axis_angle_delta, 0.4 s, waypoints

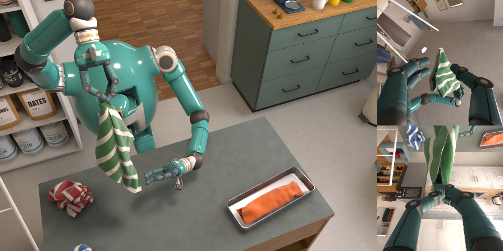R 498 -52 1478, 61 0 -79, -6 100 -5, 0, tips 0 3 142, 12 -1 145, -12 9 146. L 537 40 1090, 39 -79 46, 53 61 59, 40, tips 0 29 145, 12 -28 147, -12 -28 146. Base. Camera 1175 -43 2101, -62 21 -76, 33 94 -1

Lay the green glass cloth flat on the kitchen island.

right position: 0.0 0.0 0.0; gripper: 0.0; thumb: 0.0 1.7 -1.1; index: 0.0 -1.5 -0.9; middle: 0.0 -1.6 -0.9
left position: 1.3 -3.3 2.2; gripper: 4.0; thumb: 0.0 0.0 0.0; index: 0.0 0.0 0.0; middle: 0.0 0.0 0.0
base: 0.0 0.0 0.0
